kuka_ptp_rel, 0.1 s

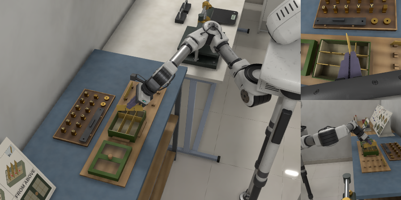R joints 45 105 -88 123 -112 64 67, 752 178 111, 59 24 -77, 37 -93 0, 1. Torso joints 556. Camera 212 1261 1314, 27 -67 -70, -93 -38 0

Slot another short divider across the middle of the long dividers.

PTP_REL {A1 -3.33, A2 0.31, A3 -1.12, A4 -0.84, A5 -1.11, A6 3.35, A7 5.89}
GRIP(0.0)
